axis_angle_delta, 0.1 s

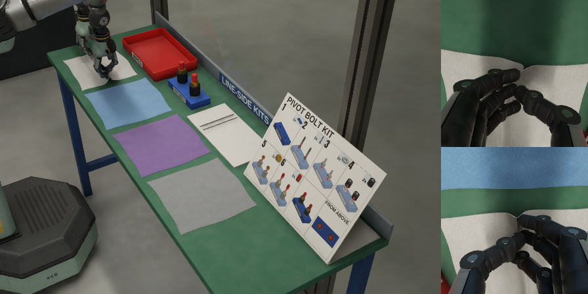R 440 -60 37, 0 0 -100, -100 3 0, 0, tips 0 5 139, 23 13 144, 0 14 148, -23 -10 141. L 445 128 34, -1 0 -100, 100 0 -1, 0, tips 0 8 141, 23 -3 143, 0 -3 148, -23 3 142. Base. Camera -166 -1887 1224, 40 65 -64, 85 -52 0

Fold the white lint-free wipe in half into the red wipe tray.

right position: 0.1 0.0 0.5; thumb: 0.0 0.7 -0.5; index: 0.0 -0.1 0.0; middle: 0.0 -1.5 -0.6; ring: 0.0 0.0 0.0
left position: 0.1 0.0 0.5; thumb: 0.0 0.5 0.4; index: 0.0 -0.5 0.4; middle: 0.0 0.3 -0.1; ring: 0.0 -0.5 0.5
base: 0.0 0.0 0.0
